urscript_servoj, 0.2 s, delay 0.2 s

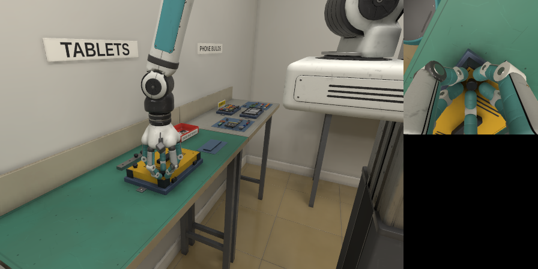R joints -19 49 115 0 17 37, 482 148 59, 0 0 -100, 95 -31 0, 24, tips 0 -20 146, 18 -6 146, 11 17 146, -12 16 146, -18 -6 146. Torso joints 866. Base. Camera 105 640 401, 43 -83 -35, -89 -46 1
servoj([-0.3364, 0.8495, 1.9987, -0.0007, 0.2908, 0.6507])
rq_move(216)
set_thumb([0.000, -0.020, 0.146])
set_index([0.018, -0.006, 0.146])
set_middle([0.011, 0.017, 0.146])
set_ring([-0.012, 0.016, 0.146])
set_little([-0.018, -0.006, 0.146])
set_torso([0.866])
set_base([0.000, 0.000, 0.0000])

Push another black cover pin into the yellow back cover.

servoj([-0.3326, 0.8137, 2.0129, 0.0003, 0.3119, 0.6462])
rq_move(210)
set_thumb([0.000, -0.022, 0.146])
set_index([0.022, -0.007, 0.146])
set_middle([0.014, 0.018, 0.146])
set_ring([-0.013, 0.019, 0.146])
set_little([-0.022, -0.007, 0.146])
set_base([0.000, 0.000, -0.0001])
